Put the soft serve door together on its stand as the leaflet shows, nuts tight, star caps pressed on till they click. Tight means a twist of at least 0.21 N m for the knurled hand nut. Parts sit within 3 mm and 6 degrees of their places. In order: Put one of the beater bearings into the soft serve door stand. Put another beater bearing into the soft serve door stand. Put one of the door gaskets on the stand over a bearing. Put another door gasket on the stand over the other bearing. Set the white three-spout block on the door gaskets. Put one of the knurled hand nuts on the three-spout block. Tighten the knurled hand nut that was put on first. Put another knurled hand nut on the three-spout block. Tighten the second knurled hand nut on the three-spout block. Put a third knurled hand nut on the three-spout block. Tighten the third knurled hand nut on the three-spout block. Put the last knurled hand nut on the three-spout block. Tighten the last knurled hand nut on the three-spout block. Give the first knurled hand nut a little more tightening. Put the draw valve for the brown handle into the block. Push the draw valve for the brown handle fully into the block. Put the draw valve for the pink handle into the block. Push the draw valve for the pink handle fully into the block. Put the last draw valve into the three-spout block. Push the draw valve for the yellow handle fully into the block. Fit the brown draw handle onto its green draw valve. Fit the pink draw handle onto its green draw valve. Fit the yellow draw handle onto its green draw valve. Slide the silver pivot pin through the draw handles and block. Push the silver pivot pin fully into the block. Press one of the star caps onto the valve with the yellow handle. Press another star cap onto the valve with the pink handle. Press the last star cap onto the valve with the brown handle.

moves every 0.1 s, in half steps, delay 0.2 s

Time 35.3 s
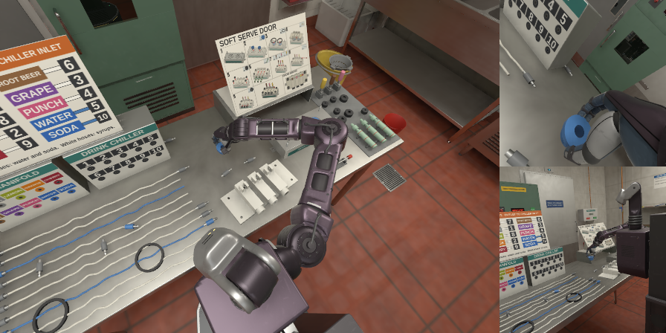C559 R485691387500600500428500569044t513510605i520566605m506567605r492534548l482534544e564633355

R608492544500488498500
R606490544500488500500
R606490544500488500500
R608492544502488498500
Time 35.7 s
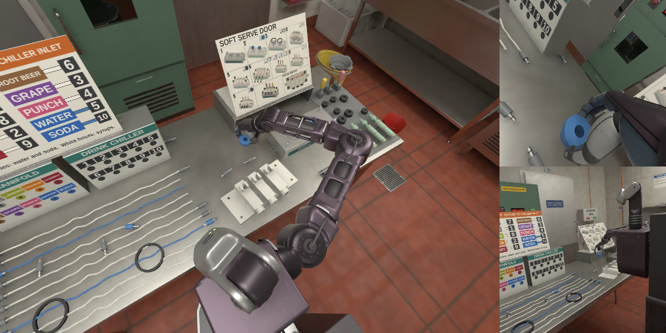C559 R507690396500600500423500564044t513510605i520566605m506567605r492534548l482534544e580636347

R606492544502488498500
R606494544500488498500
R606492544500488500500
R608492546502488500500
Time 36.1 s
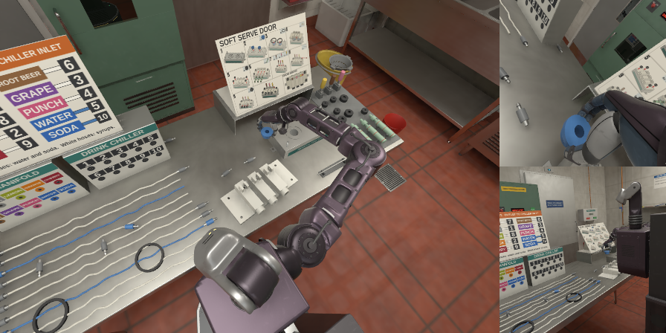C559 R529688405500600500418500557044t513510605i520566605m506567605r492534548l482534544e588640341

R604494544502488498500e489496509
R593512539500490498500
R575526532502492498500
R546538518502494498500
